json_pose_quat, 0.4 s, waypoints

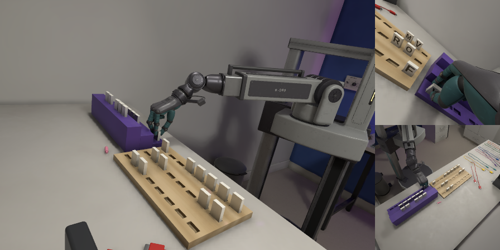R 550 -415 872, 14 -5 -99, 93 -35 15, 14, tips 14 32 122, 23 60 122, 6 61 123, -7 29 65, -16 31 57. Base. Camera 1192 92 1200, -81 -49 -33, -56 81 17
{"arm": {"position": [0.550, -0.415, 0.872], "rotation": [0.062, 0.820, 0.568, 0.043], "gripper": 0.014, "thumb": [0.014, 0.032, 0.122], "index": [0.023, 0.060, 0.122], "middle": [0.006, 0.061, 0.123], "ring": [-0.007, 0.029, 0.065], "little": [-0.016, 0.031, 0.057]}, "base": [0.000, 0.000, 0.000]}

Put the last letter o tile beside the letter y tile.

{"arm": {"position": [0.563, -0.403, 0.931], "rotation": [0.052, 0.818, 0.572, 0.036], "gripper": 0.019, "thumb": [0.015, 0.030, 0.122], "index": [0.023, 0.065, 0.123], "middle": [0.006, 0.064, 0.123], "ring": [-0.008, 0.030, 0.073], "little": [-0.018, 0.031, 0.068]}}
